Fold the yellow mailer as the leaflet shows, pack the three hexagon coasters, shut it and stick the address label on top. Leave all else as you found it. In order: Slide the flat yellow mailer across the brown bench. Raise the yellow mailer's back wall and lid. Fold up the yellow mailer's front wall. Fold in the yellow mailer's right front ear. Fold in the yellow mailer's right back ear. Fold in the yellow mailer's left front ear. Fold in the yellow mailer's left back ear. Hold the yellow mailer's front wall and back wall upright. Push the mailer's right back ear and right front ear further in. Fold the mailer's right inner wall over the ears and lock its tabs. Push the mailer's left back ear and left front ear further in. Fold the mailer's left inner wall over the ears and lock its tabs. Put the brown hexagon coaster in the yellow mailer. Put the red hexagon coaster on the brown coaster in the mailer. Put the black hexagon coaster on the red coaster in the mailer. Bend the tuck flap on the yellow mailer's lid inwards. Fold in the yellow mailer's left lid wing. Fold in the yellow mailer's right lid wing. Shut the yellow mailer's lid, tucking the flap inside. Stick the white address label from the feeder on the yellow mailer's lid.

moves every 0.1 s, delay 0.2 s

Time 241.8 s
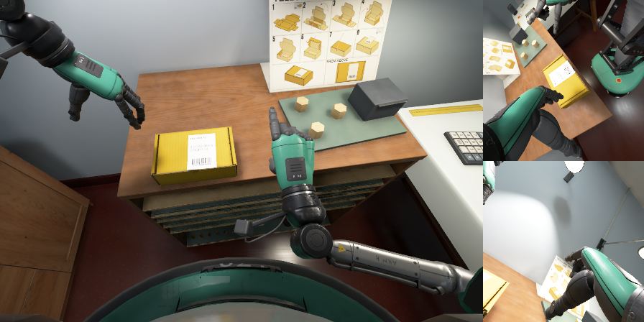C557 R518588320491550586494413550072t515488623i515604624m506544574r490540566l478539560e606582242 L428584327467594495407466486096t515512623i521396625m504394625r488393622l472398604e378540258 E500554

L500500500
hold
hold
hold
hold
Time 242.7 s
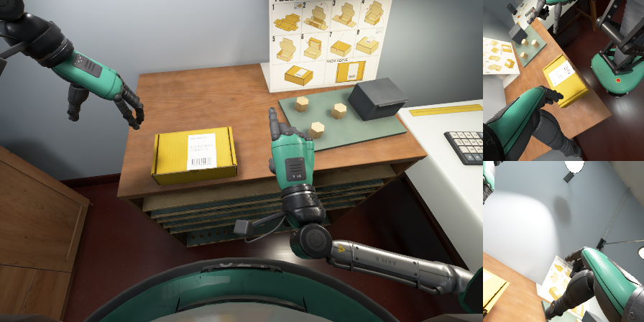C557 R518588320491550586494413550072t515488623i515604624m506544574r490540566l478539560e606583242 L427585327466594494407466486096t515512623i521396625m504394625r488393622l472398603e378541258 E500554

hold
hold
hold
hold
hold
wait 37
done
